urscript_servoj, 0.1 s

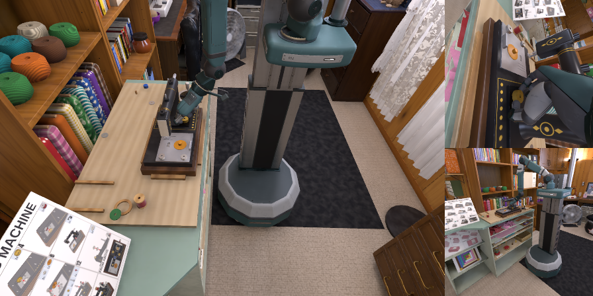R joints 65 51 130 -43 -32, 246 -409 956, -22 -27 -94, 76 -64 1, 14, tips 16 27 107, 17 67 108, 6 45 70. Torso joints 838. Base. Camera 954 -258 1606, -66 0 -75, -2 100 2
servoj([1.1338, 0.8867, 2.2659, -0.7436, -0.5536])
rq_move(217)
set_thumb([0.016, 0.027, 0.107])
set_index([0.017, 0.067, 0.108])
set_middle([0.006, 0.045, 0.070])
set_torso([0.838])
set_base([0.000, 0.000, 0.0000])

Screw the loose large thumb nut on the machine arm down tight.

servoj([1.1350, 0.8878, 2.2654, -0.7460, -0.5542])
rq_move(208)
set_thumb([0.010, 0.026, 0.107])
set_index([0.023, 0.069, 0.108])
set_base([0.000, 0.000, 0.0002])
